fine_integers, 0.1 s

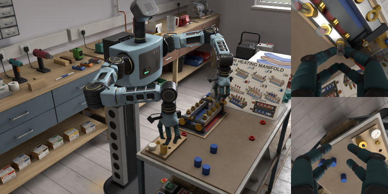R 464 -358 173, 0 1 -100, -84 54 0, 30, tips 19 -23 131, 19 23 131, -19 23 131, -19 -23 131. L 465 191 135, 0 -1 -100, -74 67 0, 9, tips 19 14 130, 19 -11 130, -19 -5 127, -19 5 127. Base. Camera 996 -1210 889, -54 71 -46, 80 60 -2
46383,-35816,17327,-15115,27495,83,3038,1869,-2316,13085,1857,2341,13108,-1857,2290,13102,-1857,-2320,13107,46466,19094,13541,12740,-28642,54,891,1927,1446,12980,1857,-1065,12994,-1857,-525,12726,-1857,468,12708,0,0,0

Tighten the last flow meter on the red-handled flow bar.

46430,-35712,17337,-15126,27503,56,3030,1789,-2260,13099,1857,2322,13138,-1857,2323,13109,-1857,-2329,13102,46703,19555,13615,12806,-28664,23,0,1877,447,12532,1907,484,12195,-1857,631,12081,-1857,-668,12069,4,10,0
